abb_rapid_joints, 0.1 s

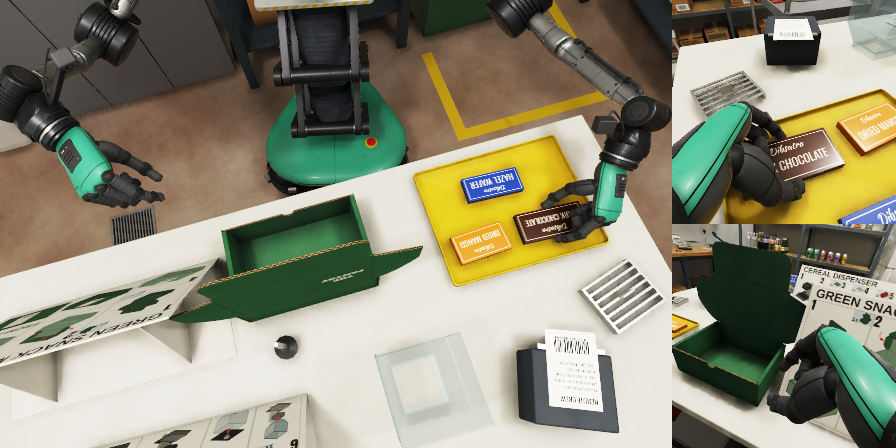R joints 56 42 -13 87 84 -75 3, 608 -229 1057, 3 58 -81, 90 34 27, 17, tips 15 24 124, 15 69 125, 7 43 74, -10 40 66, -21 39 59. L joints 47 43 1 57 70 -70 -2, 628 460 879, 11 -56 -82, -98 -19 1, 35, tips 15 -12 124, 15 -79 126, 6 -44 67, -10 -40 59, -21 -40 54. Torso joints 218. Base. Camera 886 104 1635, -33 -7 -94, 1 100 -8
T_ROB_R: MoveAbsJ [55.7,41.7,-12.6,87.0,84.2,-75.2,3.0], vmax, fine, tool0;
T_ROB_R: g_MoveTo 16.9;
T_ROB_R: Set_thumb [14.9,24.4,124.5];
T_ROB_R: Set_index [15.3,69.3,125.2];
T_ROB_R: Set_middle [6.7,43.2,74.4];
T_ROB_R: Set_ring [-9.7,40.3,65.9];
T_ROB_R: Set_little [-20.8,39.5,59.3];
T_ROB_L: MoveAbsJ [46.8,43.0,1.1,57.5,69.9,-70.2,-2.2], vmax, fine, tool0;
T_ROB_L: g_MoveTo 34.9;
T_ROB_L: Set_thumb [15.0,-11.7,124.1];
T_ROB_L: Set_index [14.9,-79.4,125.5];
T_ROB_L: Set_middle [6.3,-43.8,66.9];
T_ROB_L: Set_ring [-9.6,-40.3,59.4];
T_ROB_L: Set_little [-21.1,-39.6,53.8];
Set_torso [218.2];
Set_base [0.0,0.0,0.0];

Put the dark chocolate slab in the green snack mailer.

T_ROB_R: MoveAbsJ [55.7,41.7,-12.5,87.1,84.2,-75.2,3.0], vmax, fine, tool0;
T_ROB_R: g_MoveTo 17.3;
T_ROB_R: Set_thumb [14.7,24.1,124.5];
T_ROB_R: Set_index [15.1,69.6,125.3];
T_ROB_R: Set_middle [6.1,43.8,73.9];
T_ROB_R: Set_ring [-9.8,40.0,66.0];
T_ROB_R: Set_little [-21.3,39.5,59.3];
T_ROB_L: MoveAbsJ [47.5,43.6,1.0,58.7,69.7,-71.4,-0.6], vmax, fine, tool0;
T_ROB_L: g_MoveTo 20.3;
T_ROB_L: Set_thumb [16.0,-26.6,122.3];
T_ROB_L: Set_index [16.9,-64.1,123.3];
T_ROB_L: Set_middle [6.3,-43.8,63.9];
T_ROB_L: Set_ring [-9.6,-41.3,56.4];
T_ROB_L: Set_little [-21.1,-40.6,51.8];
